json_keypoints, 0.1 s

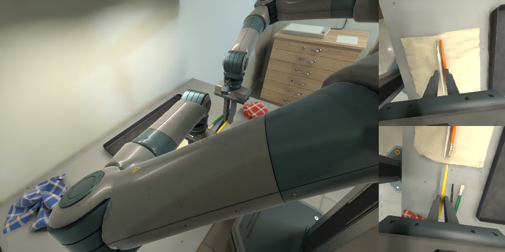R 452 -41 852, 0 0 -100, 100 0 0, 13. L 446 204 827, 1 0 -100, 100 0 1, 20. Base. Camera 194 531 1378, 48 -56 -67, -79 -61 -5
{"right": {"points": [452.3, -40.5, 971.7, 435.4, -40.6, 851.8, 468.5, -40.7, 851.7]}, "left": {"points": [445.1, 204.1, 946.8, 466.0, 203.9, 827.0, 425.8, 204.0, 826.7]}, "base": [0.0, 0.0, 0.000]}

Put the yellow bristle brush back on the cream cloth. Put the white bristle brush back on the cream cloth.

{"right": {"points": [452.5, -40.2, 971.8, 438.5, -40.4, 851.8, 465.8, -40.4, 851.8]}, "left": {"points": [444.7, 203.8, 950.2, 465.6, 203.8, 830.3, 425.4, 203.8, 830.1]}}
